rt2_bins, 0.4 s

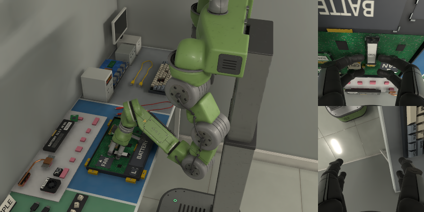R 138 -613 81, 0 0 -100, 96 -27 0, 126, tips 18 -74 147, 18 74 147, -18 74 147, -18 -74 147. L 371 125 28, 33 0 -95, -1 100 0, 28, tips 18 22 131, 18 -22 131, -18 -22 131, -18 22 131. Base. Camera -48 1121 1109, 18 -77 -62, -97 -25 2

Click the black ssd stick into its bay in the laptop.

0 128 128 128 128 128 128 0 128 128 128 128 128 128 128 128 128 128 128 128 128 115 131 115 128 127 200 128 128 128 128 128 128 128 128 128 128 128 128 128 128 128
